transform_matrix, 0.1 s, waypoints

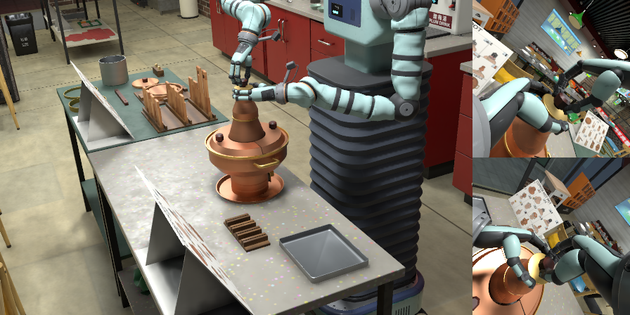R 430 -1 1126, -1 1 -100, 90 43 0, 18, tips 12 24 104, 19 56 105, 3 53 104. L 430 1 1104, 25 -97 -4, -96 -25 9, 52, tips 13 -7 105, 17 -71 105, 4 -72 106. Base. Camera 1073 1561 1687, -32 -84 -44, -92 39 -7
right matrix: -0.428 0.904 -0.008 0.430 0.904 0.428 0.008 -0.001 0.010 -0.004 -1.000 1.126; gripper: 0.018; thumb: 0.012 0.024 0.104; index: 0.019 0.056 0.105; middle: 0.003 0.053 0.104
left matrix: 0.094 -0.963 0.252 0.430 -0.014 -0.255 -0.967 0.001 0.995 0.088 -0.037 1.104; gripper: 0.052; thumb: 0.013 -0.007 0.105; index: 0.017 -0.071 0.105; middle: 0.004 -0.072 0.106
base: 0.000 0.000 0.000

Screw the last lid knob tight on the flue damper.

right matrix: -0.273 0.962 -0.003 0.431 0.962 0.273 0.003 0.000 0.004 -0.002 -1.000 1.125; gripper: 0.003; thumb: 0.017 0.042 0.098; index: 0.018 0.045 0.102; middle: 0.004 0.050 0.103
left matrix: 0.093 -0.963 0.251 0.430 -0.016 -0.254 -0.967 0.001 0.996 0.086 -0.039 1.103; gripper: 0.037; thumb: 0.013 -0.027 0.102; index: 0.016 -0.056 0.104; middle: 0.004 -0.065 0.105
